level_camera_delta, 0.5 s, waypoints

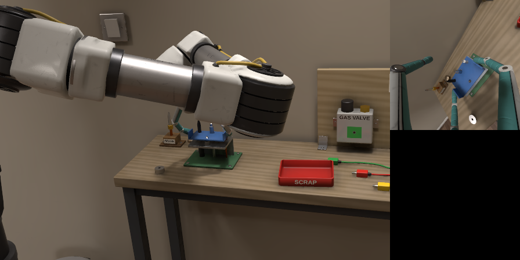R -8 483 1264, 25 70 67, -24 72 -66, 117, tips 0 -71 199, 54 29 200, -54 29 200. Base. Camera 597, -4 37 93, 100 10 0

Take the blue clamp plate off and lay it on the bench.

R496444502500500500485t500500500i491498500m510498500 B500500500
